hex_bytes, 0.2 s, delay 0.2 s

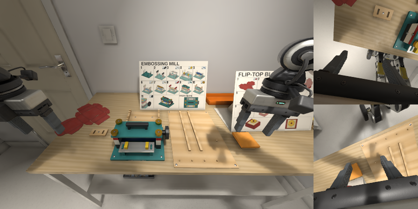R 297 256 211, -2 99 -12, -98 0 19, 70. L -336 244 201, 0 100 0, 100 0 1, 87. Base. Head 0 37. Camera 435, 0 61 80, 100 0 0

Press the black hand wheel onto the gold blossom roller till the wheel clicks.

8127917D38017927375CC80080080080080080035D800800800800800
